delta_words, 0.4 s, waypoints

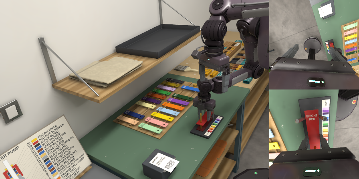R 288 844 1158, 0 100 0, 79 0 -62, 39. L 245 463 850, 0 100 0, -45 0 89, 110. Base. Camera 909, -6 47 88, 99 13 0

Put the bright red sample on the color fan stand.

R down 33 tipaway 0 close 10 L right 0 B500500500
